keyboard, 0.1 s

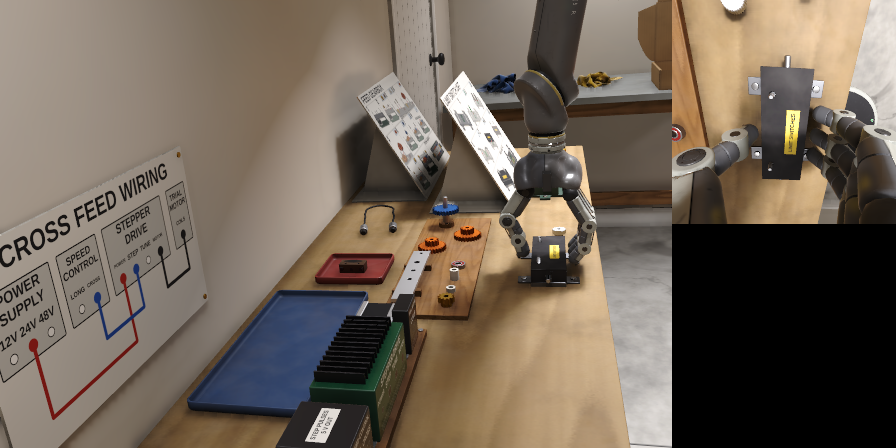R 327 476 1177, 0 100 0, 96 0 -28, 64, tips 0 -45 176, 30 43 178, 0 43 178, -30 43 178. Base. Camera 520, -4 32 95, 99 11 0

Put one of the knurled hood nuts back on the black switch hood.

> r6
